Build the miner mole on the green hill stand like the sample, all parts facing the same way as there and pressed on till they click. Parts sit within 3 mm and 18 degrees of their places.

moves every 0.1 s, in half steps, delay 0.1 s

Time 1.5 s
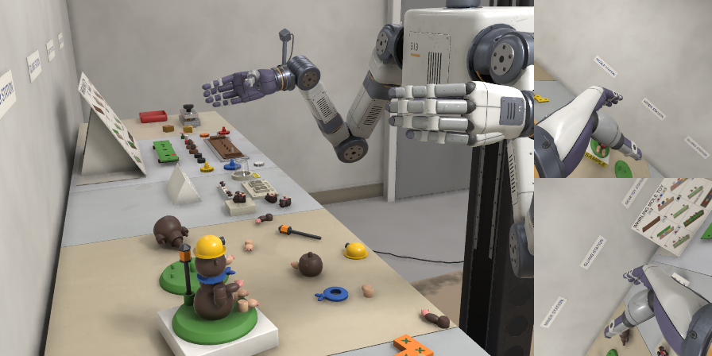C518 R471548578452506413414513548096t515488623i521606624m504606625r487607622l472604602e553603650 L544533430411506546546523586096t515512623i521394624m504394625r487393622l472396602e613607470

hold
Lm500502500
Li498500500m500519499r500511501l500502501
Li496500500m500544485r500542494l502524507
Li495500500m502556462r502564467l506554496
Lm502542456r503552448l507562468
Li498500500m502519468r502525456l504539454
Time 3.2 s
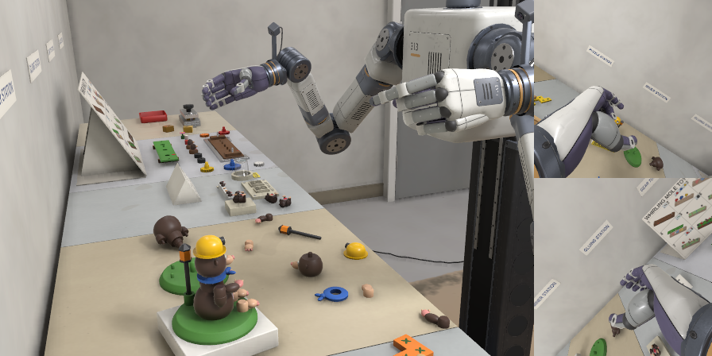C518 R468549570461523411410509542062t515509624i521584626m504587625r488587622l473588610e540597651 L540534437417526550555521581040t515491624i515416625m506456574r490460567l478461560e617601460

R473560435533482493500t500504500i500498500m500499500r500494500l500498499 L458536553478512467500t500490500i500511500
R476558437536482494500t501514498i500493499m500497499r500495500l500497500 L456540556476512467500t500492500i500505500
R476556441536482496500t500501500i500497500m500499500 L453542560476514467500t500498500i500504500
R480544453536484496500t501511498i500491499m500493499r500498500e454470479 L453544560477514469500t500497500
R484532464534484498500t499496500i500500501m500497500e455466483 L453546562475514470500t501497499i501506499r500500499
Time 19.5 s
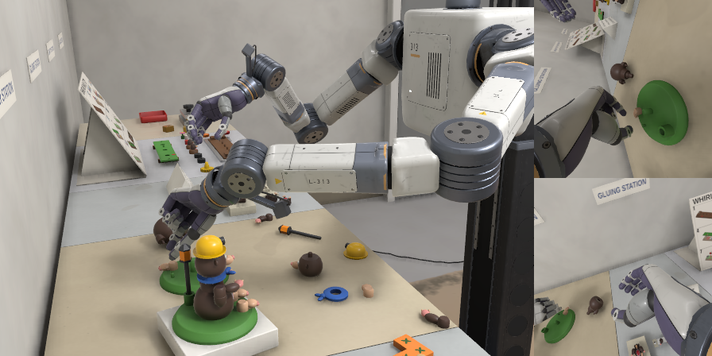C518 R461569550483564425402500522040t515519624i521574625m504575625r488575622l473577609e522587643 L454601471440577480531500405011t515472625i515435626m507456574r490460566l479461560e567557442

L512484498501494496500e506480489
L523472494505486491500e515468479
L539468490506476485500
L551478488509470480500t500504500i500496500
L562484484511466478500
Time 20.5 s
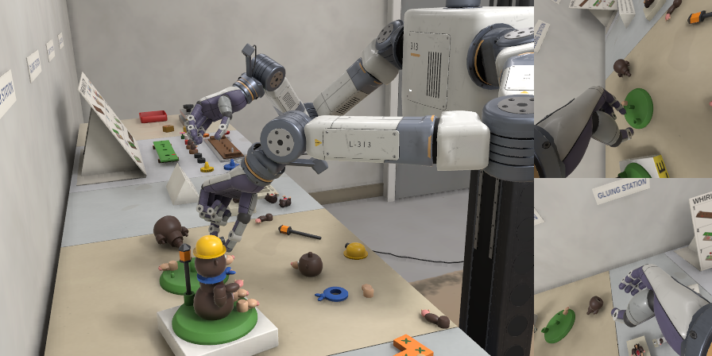C518 R461569550483564425402500522040t515519624i521574625m504575625r488575622l473577609e523587643 L478595465470592475566501425017t515476625i515431626m507456574r490460566l479461560e581547431

L587500476519466481500
L589502473519466483500e575480476
L591502473522466484500
L589502473522466486500
L587504474522466486500
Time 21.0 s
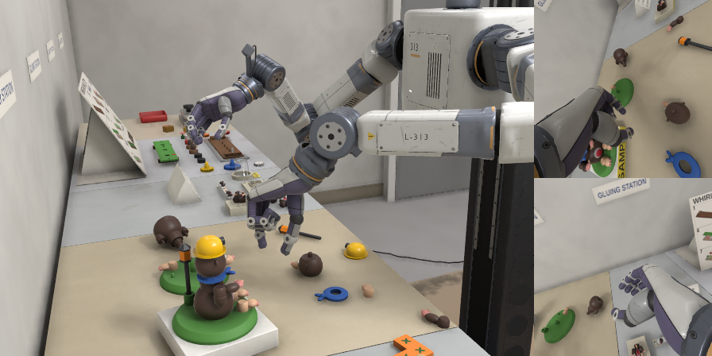C518 R461569550483564425402500522040t515519624i521574625m504575625r488575622l473577609e523587643 L498595460488598483583501444017t515476625i515431626m507456574r490460566l479461560e599543425

L585504474522466488500
L581504475523466490500
L581506477523466490500
L575508478525468492500
L571510478525468492500
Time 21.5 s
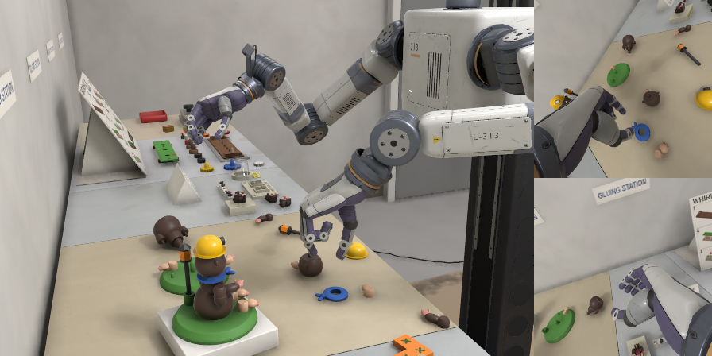C518 R461569550483564425402500522040t515519624i521574625m504575625r488575622l473577609e522587643 L521596454500600503596501473017t515476625i515431626m507456574r490460566l479461560e620538423

L564512482525466494500
L556514485524466496500
L543518491522470498500
L530522495518476499500
L516518497
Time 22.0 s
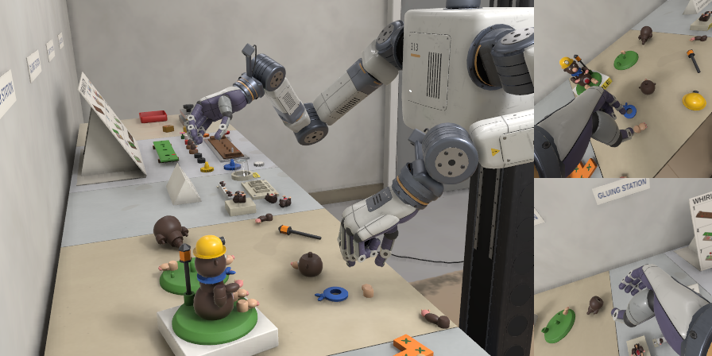C518 R461569550483564425402500522040t515519624i521574625m504575625r488575622l473577609e522587643 L535600451500597523600500500017t515476625i515431626m507456574r490460566l479461560e637532425

L506508499504496499500
L500500500
hold
hold
L499514504
L497530509
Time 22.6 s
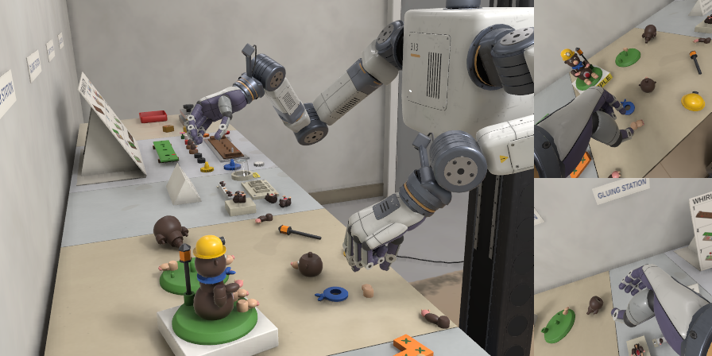C518 R461569550483564425402500522040t515519624i521574625m504575625r488575622l473577609e522587643 L536601451499597526600500504017t515476625i515431626m507456574r490460566l479461560e638531426

L498542512
L498542511498502500500
L499536508
L499530508
L501524504
